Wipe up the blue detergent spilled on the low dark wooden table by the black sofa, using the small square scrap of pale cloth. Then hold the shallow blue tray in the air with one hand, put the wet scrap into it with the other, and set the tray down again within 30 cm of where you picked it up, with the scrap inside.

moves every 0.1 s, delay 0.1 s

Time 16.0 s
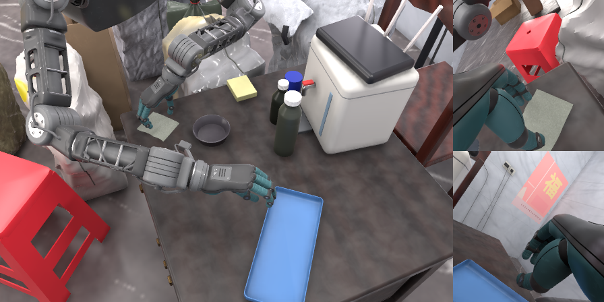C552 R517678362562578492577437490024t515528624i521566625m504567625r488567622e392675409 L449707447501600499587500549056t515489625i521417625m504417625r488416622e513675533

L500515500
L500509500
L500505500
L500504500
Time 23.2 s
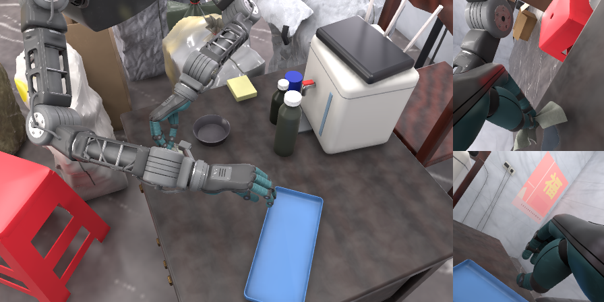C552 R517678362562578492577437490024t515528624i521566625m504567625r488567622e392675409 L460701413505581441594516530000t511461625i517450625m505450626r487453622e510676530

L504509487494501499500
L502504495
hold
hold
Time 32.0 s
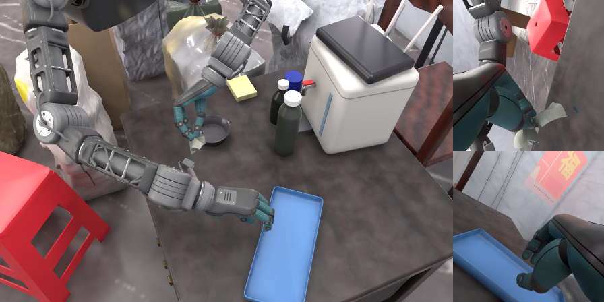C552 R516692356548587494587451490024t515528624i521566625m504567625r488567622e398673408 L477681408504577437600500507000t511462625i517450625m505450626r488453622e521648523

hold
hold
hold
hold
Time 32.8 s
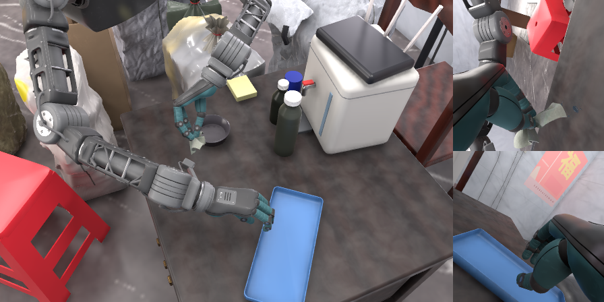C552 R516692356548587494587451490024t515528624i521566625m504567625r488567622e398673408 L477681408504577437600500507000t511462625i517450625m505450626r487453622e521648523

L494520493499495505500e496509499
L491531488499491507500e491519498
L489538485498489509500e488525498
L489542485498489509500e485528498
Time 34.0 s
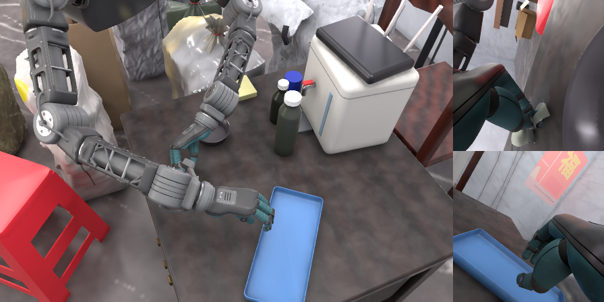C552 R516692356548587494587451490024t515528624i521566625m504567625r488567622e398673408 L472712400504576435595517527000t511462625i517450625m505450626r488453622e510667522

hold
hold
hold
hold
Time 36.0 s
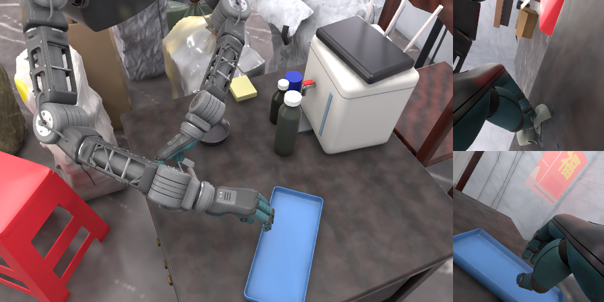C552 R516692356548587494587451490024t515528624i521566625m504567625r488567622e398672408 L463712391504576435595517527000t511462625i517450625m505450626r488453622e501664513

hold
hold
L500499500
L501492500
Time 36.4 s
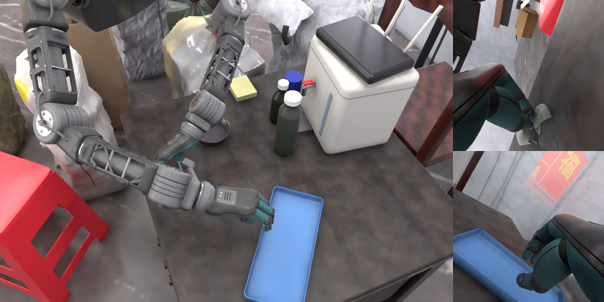C552 R516692356548587494587451490024t515528624i521566625m504567625r488567622e398672408 L463712391504576435595517527000t511462625i517450625m505450626r488453622e501664513

L501483501
L504469504500501499500
L508459509500503497500e523476505
L516457516501506495500e528472509
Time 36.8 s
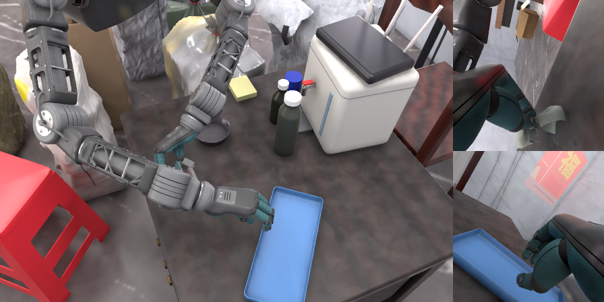C552 R516692356548587494587451490024t515528624i521566625m504567625r488567622e398672408 L464703393504576435595516526000t511462625i517450625m505450626r487453622e505661513

L522462523502509493500e528475514
L526466528502510492500e528478517
L525467529502511492500e525479518
L521473524502509493500e519482514
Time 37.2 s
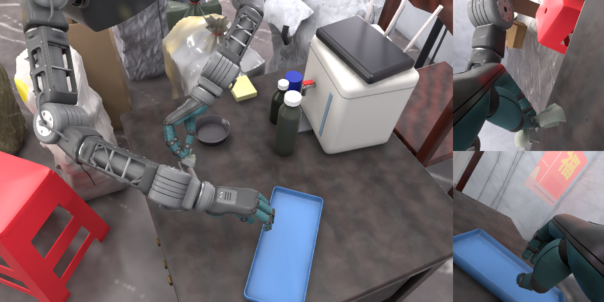C552 R516692356548587494587451490024t515528624i521566625m504567625r488567622e398672408 L472688402505577436599506514000t511462625i517450625m505450626r488453622e516650518

L515480517502507495500e512487510
L508490509e506494505
Le502498502
hold
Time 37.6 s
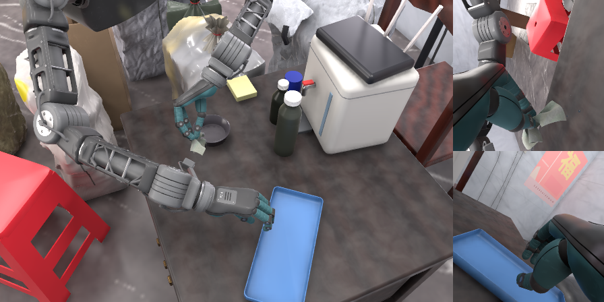C552 R516692356548587494587451490024t515528624i521566625m504567625r488567622e398672408 L478681408504577437600500506000t511462625i517450625m505450626r487453622e522645523

hold
hold
hold
hold
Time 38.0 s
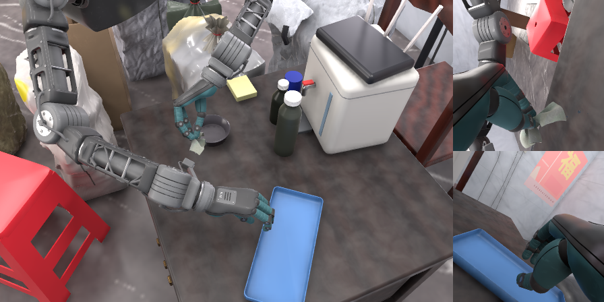C552 R516692356548587494587451490024t515528624i521566625m504567625r488567622e398672408 L478681408504578437600500506000t511462625i517450625m505450626r487453622e522645523

hold
hold
hold
hold
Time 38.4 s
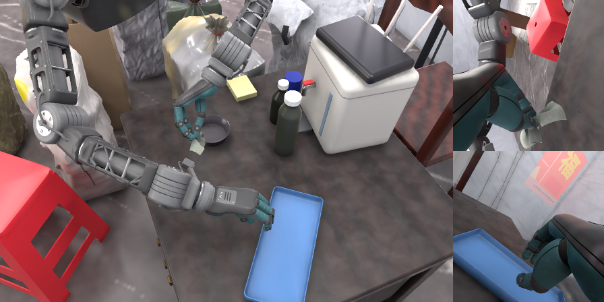C552 R516692356548587494587451490024t515528624i521566625m504567625r488567622e398672408 L478681408504578437600500506000t511462625i517450625m505450626r487453622e522645523

hold
hold
hold
hold
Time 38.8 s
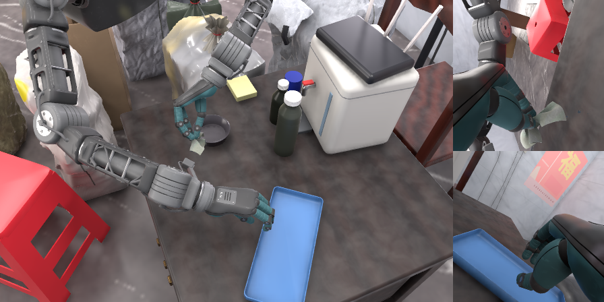C552 R516692356548587494587451490024t515528624i521566625m504567625r488567622e398672408 L478681408504578437600500506000t511462625i517450625m505450626r487453622e522645523

hold
hold
hold
hold
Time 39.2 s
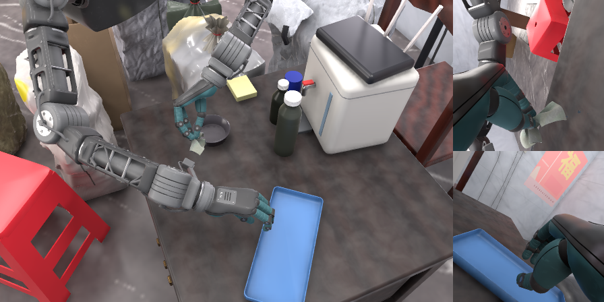C552 R516692356548587494587451490024t515528624i521566625m504567625r488567622e398672408 L478681408504578437600500506000t511462625i517450625m505450626r487453622e522645523

hold
hold
hold
hold
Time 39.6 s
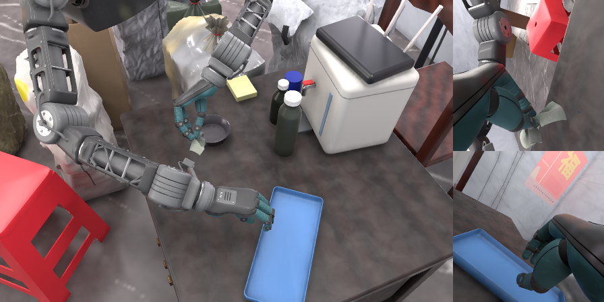C552 R516692356548587494587451490024t515528624i521566625m504567625r488567622e398672408 L478681408504578437600500506000t511462625i517450625m505450626r488453622e522645523

hold
hold
hold
hold
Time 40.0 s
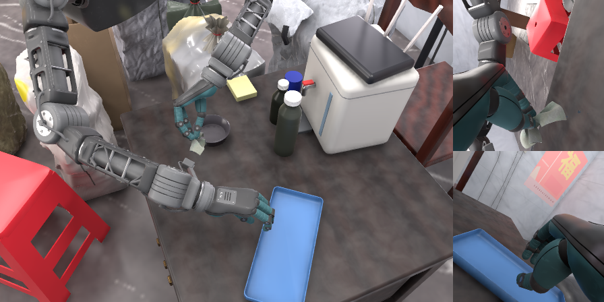C552 R516692356548587494587451490024t515528624i521566625m504567625r488567622e398672408 L478681408504578437600500506000t511462625i517450625m505450626r487453622e522645523

hold
hold
L499509497499498502500
L498519494499495505500
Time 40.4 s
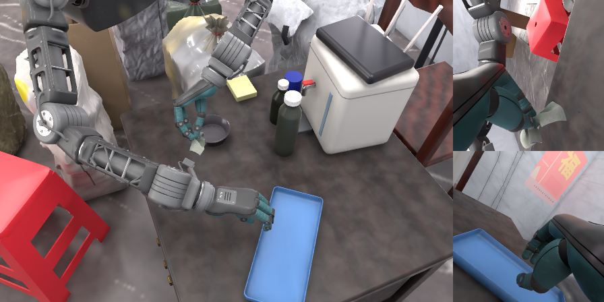C552 R516692356548587494587451490024t515528624i521566625m504567625r488567622e398672408 L478681408504578437600500507000t511462625i517450625m505450626r487453622e522645523

L496531490498491507500
L494537488498489509500
L494542488498489509500e489526500
L495542489498490508500e488525500
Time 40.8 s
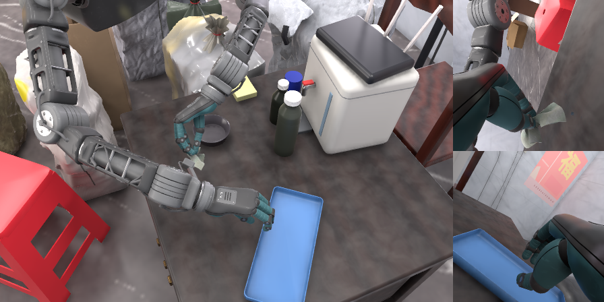C552 R516692356548587494587451490024t515528624i521566625m504567625r488567622e398672408 L476694404504577436598511519000t511462625i517450625m505450626r488453622e519653523

L498538493498493505500e488523500
L498533497e489520501
L499525499
L500519500
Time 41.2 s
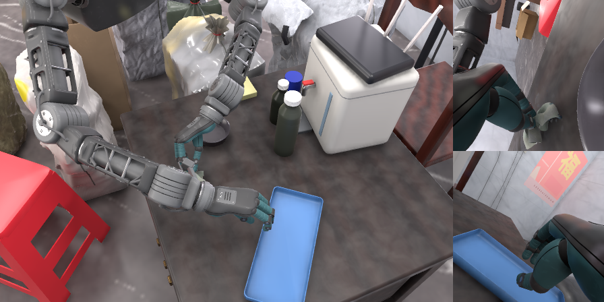C552 R516692356548587494587451490024t515528624i521566625m504567625r488567622e398672408 L475708401504576435595517526000t511462625i517450625m505450626r487453622e514662523

L501510500
hold
hold
hold
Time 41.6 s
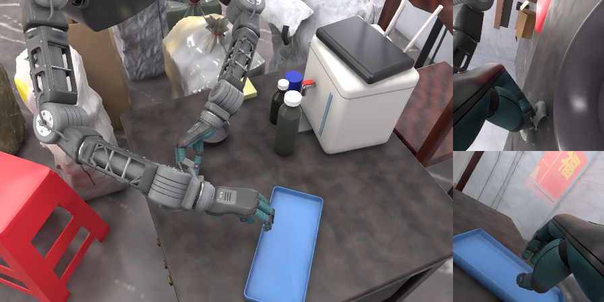C552 R516692356548587494587451490024t515528624i521566625m504567625r488567622e398672408 L475712401504576435595517526000t511462625i517450625m505450626r487453622e512665523

hold
hold
hold
L500499500
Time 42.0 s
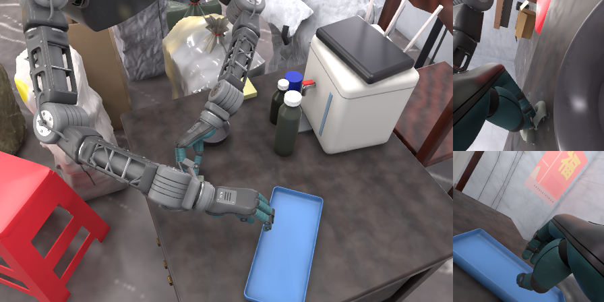C552 R516692356548587494587451490024t515528624i521566625m504567625r488567622e398672408 L475712401504576435595517526000t511462625i517450625m505450626r488453622e513665523

L500491500
L500480500
L501463503500502498500
L504451506501505496500e517470500
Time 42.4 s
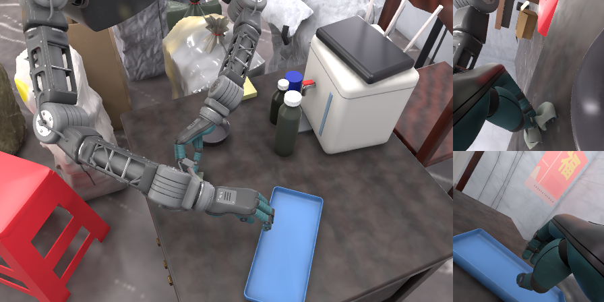C552 R516692356548587494587451490024t515528624i521566625m504567625r488567622e398672408 L475707402504576435595517526000t511462625i517450625m505450626r487453622e514663523

L506446510502510492500e517463498
L506450514503513490500e514464499
L505460513502512490500e510472500
L503471510502510492500e506478500
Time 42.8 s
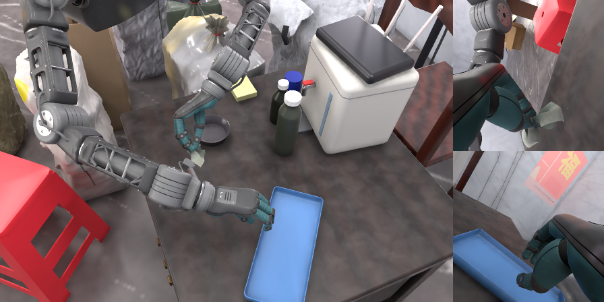C552 R516692356548587494587451490024t515528624i521566625m504567625r488567622e398672408 L477686406504577436599505513000t511462625i517450625m505450626r488453622e520650523

L502485506
hold
hold
hold
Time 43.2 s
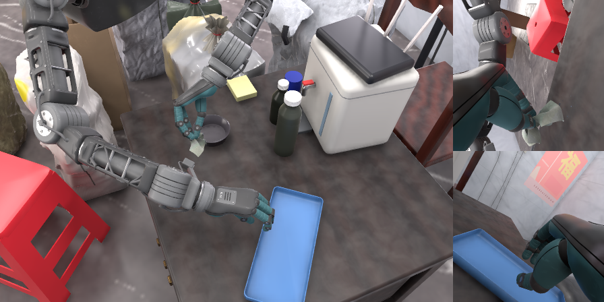C552 R516692356548587494587451490024t515528624i521566625m504567625r488567622e398672408 L478680408504577437600500506000t511462625i517450625m505450626r487453622e522644523

hold
hold
hold
hold
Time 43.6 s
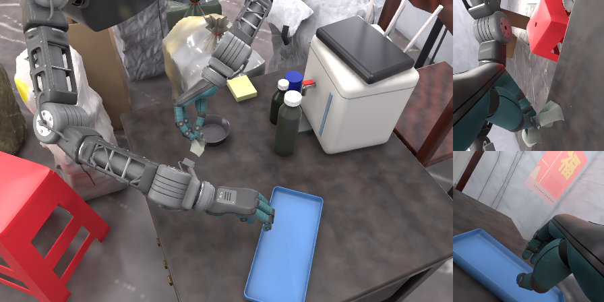C552 R516692356548587494587451490024t515528624i521566625m504567625r488567622e398672408 L478681408504577437600500506000t511462625i517450625m505450626r487453622e522644523

hold
hold
hold
hold
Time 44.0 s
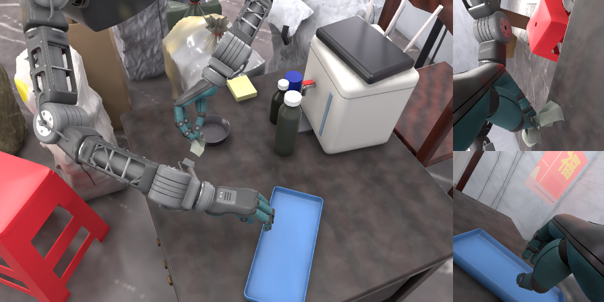C552 R516692356548587494587451490024t515528624i521566625m504567625r488567622e398672408 L478681408504577437600500506000t511462625i517450625m505450626r487453622e522644523

hold
hold
hold
hold
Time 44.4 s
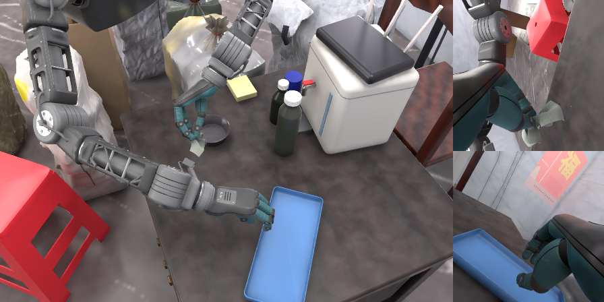C552 R516692356548587494587451490024t515528624i521566625m504567625r488567622e398672408 L478681408504577437600500506000t511462625i517450625m505450626r488453622e522644523

hold
hold
hold
hold
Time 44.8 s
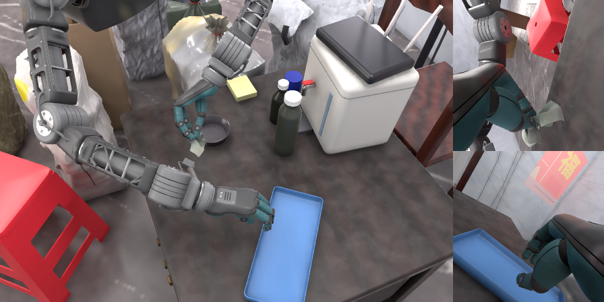C552 R516692356548587494587451490024t515528624i521566625m504567625r488567622e398672408 L478681408504577437600500506000t511462625i517450625m505450626r487453622e522644523

hold
hold
hold
hold
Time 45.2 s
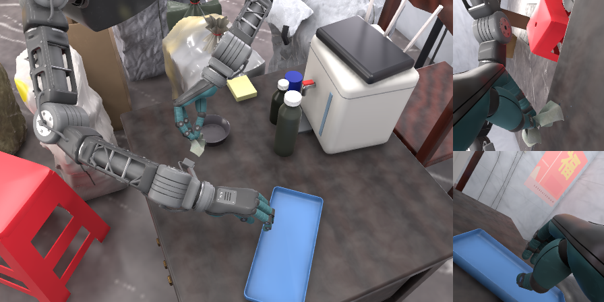C552 R516692356548587494587451490024t515528624i521566625m504567625r488567622e398672408 L478681408504577437600500506000t511462625i517450625m505450626r487453622e522644523

hold
hold
hold
hold
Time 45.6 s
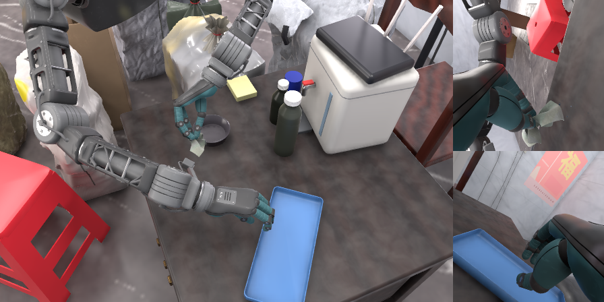C552 R516692356548587494587451490024t515528624i521566625m504567625r488567622e398672408 L478681408504577437600500506000t511462625i517450625m505450626r487453622e522644523

hold
R506510500
R512521500
R513531501 L500500500
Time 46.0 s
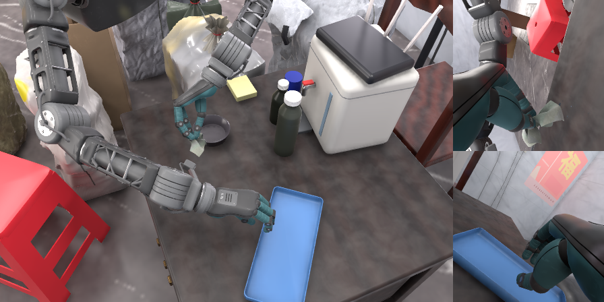C552 R517695356548587494587451490024t515528624i521566625m504567625r488567622e399673409 L477681408504577437600500506000t511462625i517450625m505450626r487453622e522644523

R510532501
R505528500
R501520500
R500512499
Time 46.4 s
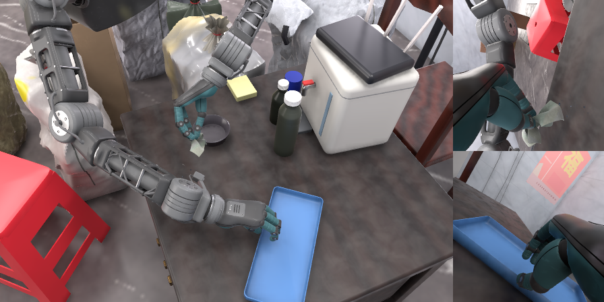C552 R521706356548587495587451490024t515528624i521566625m504567625r488567622e405675412 L478681408504577437600500506000t511462625i517450625m505450626r488453622e522644523

R500508499
hold
hold
hold
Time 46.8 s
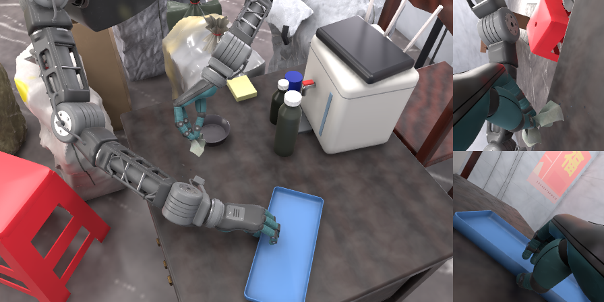C552 R521709356548587494587451490024t515528624i521566625m504567625r488567622e406676413 L478681408504577437600500506000t511462625i517450625m505450626r488453622e522644523

R500500500
hold
Rt500505500i500495500m500495500r500494500
hold
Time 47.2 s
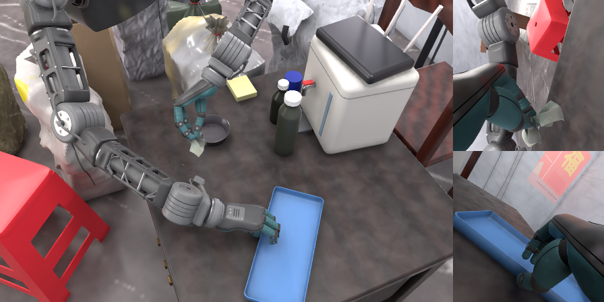C552 R521709356548587494587451490024t515528624i521566625m504567625r488567622e406676413 L477681408504577437600500506000t511462625i517450625m505450626r487453622e522644523

R500501500t500505500i500494500m500495500r500494500
Rt500505500i500494500m500495500r500494500
Rt500505500i500494500m500495500r500494500
Rt500505500i500494500m500495500r500494500
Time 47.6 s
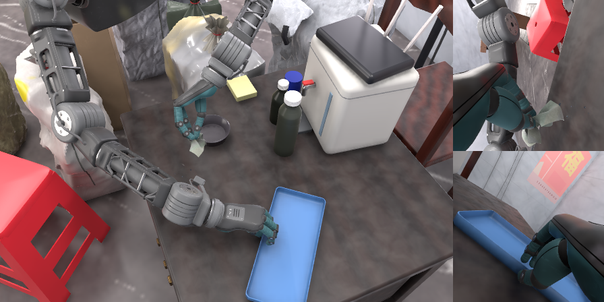C552 R521709356548587494587451490010t515534625i521559626m504560625r487558622e406676413 L477681408504577437600500506000t511462625i517450625m505450626r487453622e522644523

Rt500505500i500494500m500495500r500494500
Rt500501500i500494500m500495500
Ri500499499m500495500
Rt501512496i499492497m500498499r500496499
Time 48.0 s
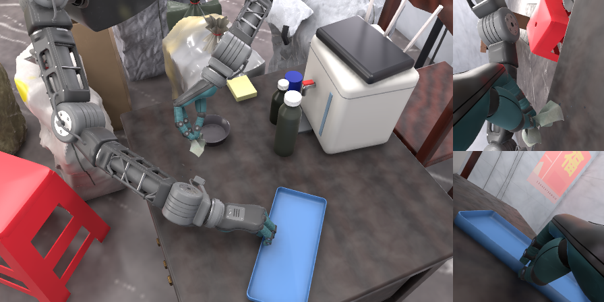C552 R521709356548587494587451490003t515536625i521555627m504553626r487552622e406676413 L478681408504577437600500506000t511462625i517450625m505450626r488453622e522644523

Rt502524491i499486494m500497497
Rt503531486i498482492m501495496
Rt503528486i498481491m501494496r501495498
Rt502528487i496480491m500493496
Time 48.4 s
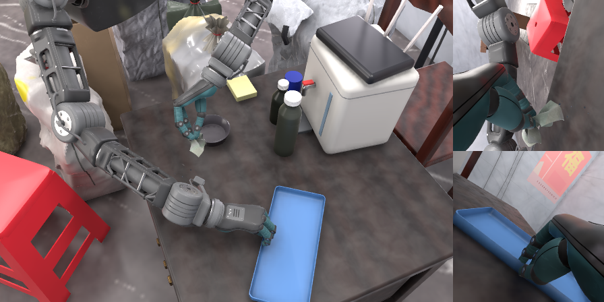C552 R521709356548587494587451490000t517540624i526553626m505552624r487551622e406676413 L477681408504577437600500506000t511462625i517450625m505450626r487453622e522644523

R500500500i494483492r502493497
Ri496482492
R500501500i500480491m501494497
Ri501479491m501495498r500499499
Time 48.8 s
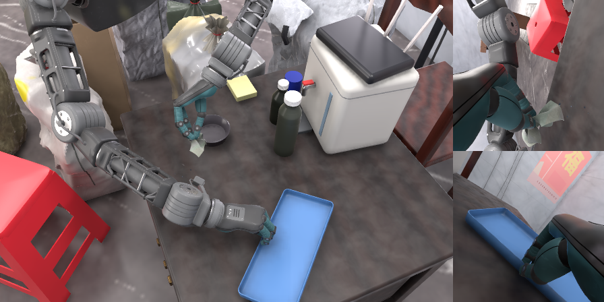C552 R521709356548587494587451490000t517541624i521554626m503551623r488547621e406676413 L478681408504577437600500506000t511462625i517450625m505450626r488453622e522644523

hold
R500501500
hold
hold
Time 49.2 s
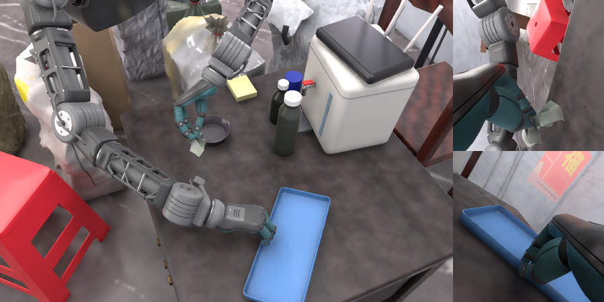C552 R521709356548587494587451490000t517541624i520554626m504551624r488548621e406676413 L478681408504577437600500506000t511462625i517450625m505450626r488453622e522644523

hold
hold
Rt500526487
R500499500 L501500500
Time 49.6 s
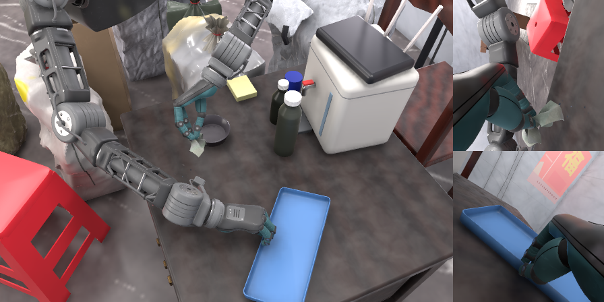C552 R521709356548587494587451490000t517541624i520554626m504551624r488548621e406676413 L478681408504577437600500506000t511462625i517450625m505450626r488453622e522644523

R500494500500500501500 L505497498500499500500
R500485500500499502500 L511493495500497500500
R498473500500498504500 L521488489499493500500
R495465501500497505500 L530484484499490500500
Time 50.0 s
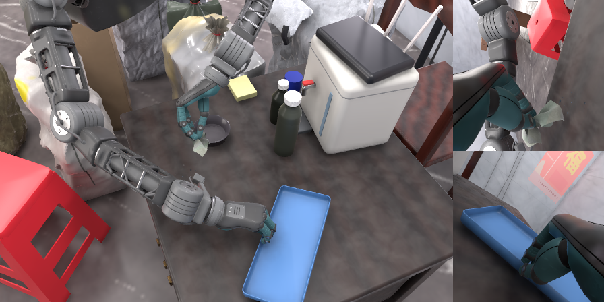C552 R521706356546588495588453491000t516541624i520554626m504551624r488548621e406675412 L480679407506577437600500509000t511462625i517450625m505450626r487453622e522644523

R489462503500495505500 L537482479499488499500
R483463506501493504500 L539482476499487499500e495485490
R474468509501490503500 L541485473499486499500e491486487
R469474511501488501500 L541487471499486500500e487485484
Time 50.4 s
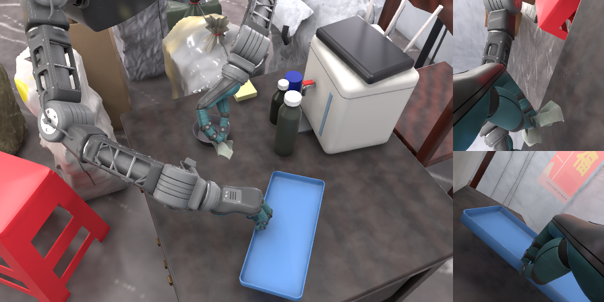C552 R515692358540591498591460497000t516541624i520554626m504551624r488548621e402670408 L496672399517577438597500526000t511462625i517450625m505450626r487453622e521640521

R466483512500486500500e472496493 L537491471499487500500e483484480
R466490512500486500500t499526488i499479490m501496498 L533493473499489499500e480484479
R472494509500488500500 L525496479499492499500
R480498507501491499500 L516498486499494499500
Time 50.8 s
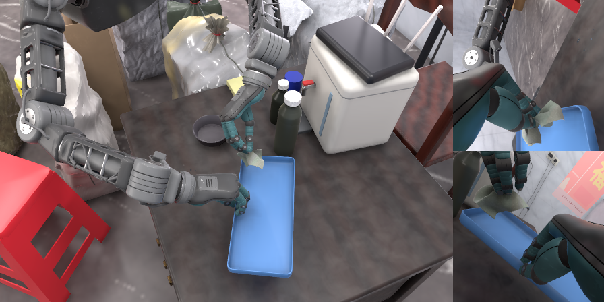C552 R502685363539592505591460514000t516540624i522553626m504551624r488548621e391668405 L511669388527576441591500541000t510462625i517450625m505450626r487453622e514634513

R490500504501495499500 L508500493
Rt499527487i497481491r501495498
R500500501 L501500500
hold
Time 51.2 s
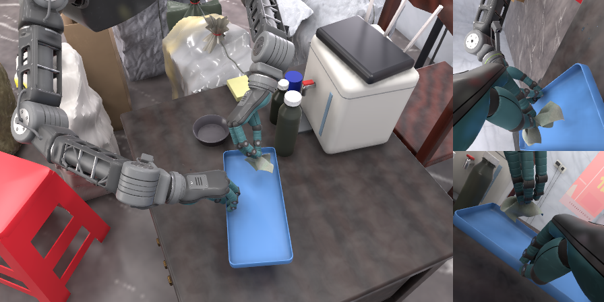C552 R498685364540591508589460519000t516540624i521553626m505552624r488549622e387669405 L514669385529576442589500545000t510462625i517450625m505450626r487453622e510633509

Ri499480490m500496498
hold
hold
Ri497481491r501495497
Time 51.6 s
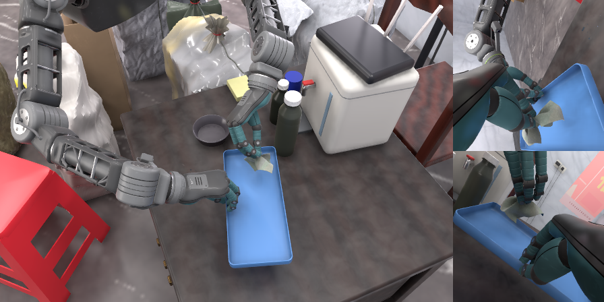C552 R498685365540591508589460519000t516540624i523553626m505552624r488550622e387669405 L514669385529576442589500545000t510462625i517450625m505450626r487453622e510633509

hold
hold
hold
L502508499
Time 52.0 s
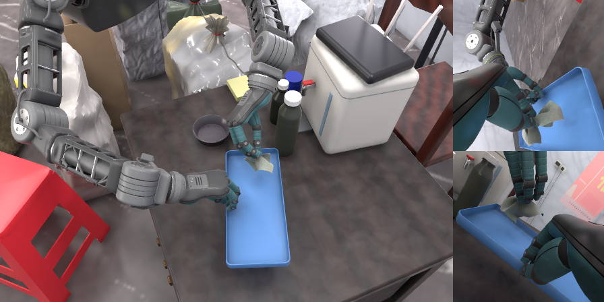C552 R498685365540591508589460519000t516540624i521553626m505552624r488549621e387669405 L514669385529576442589500545000t510462625i517450625m505450626r487453622e510633509

L503516499
L503523499
L503523499
L503521499
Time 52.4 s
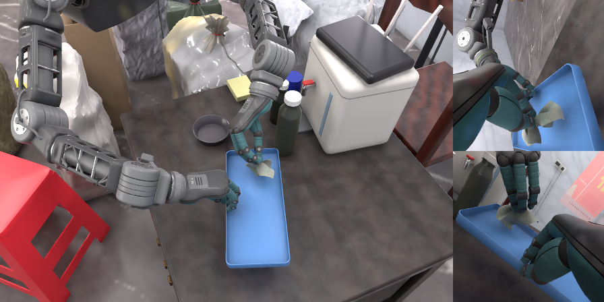C552 R498685365540591508589460519000t516540624i521553626m505552624r488549621e387669405 L515675385529576442589500545000t510462625i517450625m505450626r487453622e509635509

L502516500
Ri499479490r500496498 L501509500
L501503500
hold
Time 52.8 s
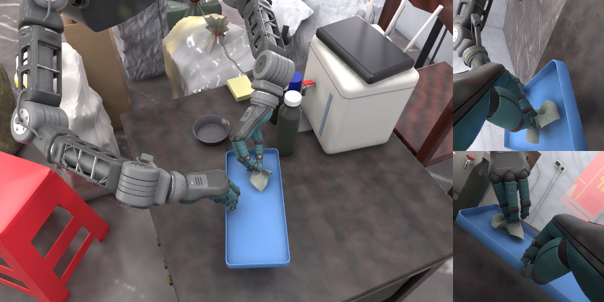C552 R498685365540591508589460519000t516540624i520553626m505552624r488549621e387669405 L516681385529576442589500545000t510462625i517450625m505450626r487453622e508639508

hold
hold
hold
Lt506478492i502513495m499506497r500497500
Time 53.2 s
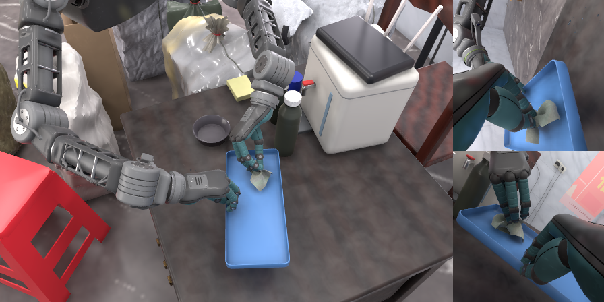C552 R498685365540591508589460519000t516540624i520553626m505552624r487549621e387669405 L516681385529576442589500545000t510462625i517450625m505450626r488453622e508639508

Rt499526487m500497499r501495498 Lt505494497i503500499m499494499r499489501
Lt504512499i502482501m499484500r499481501
Lt504519500i502479501m500480501r500480500
Lt503520500i501479500m500486500r501488499
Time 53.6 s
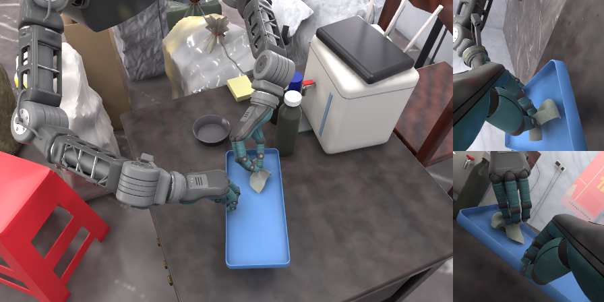C552 R498685365540591508589460519000t515540624i520553626m504552625r487549622e387669405 L516681385529576442589500545009t514466624i520443627m504440626r487439623e508639508

Lt501510500i501488499m500490500r501492499
Li501496499m500494499r500494499
Li500499499
Lt499499500r500498500
